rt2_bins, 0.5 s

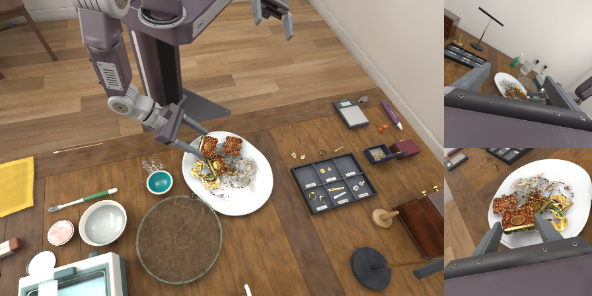R 339 -421 62, 73 28 -62, 28 -95 -10, 67. L 384 -51 271, 47 -88 -7, -80 -45 39, 110. Camera 538 -773 732, -17 47 -86, 88 47 9

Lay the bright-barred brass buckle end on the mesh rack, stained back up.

0 139 51 147 120 134 61 132 128 128 128 128 128 128 0
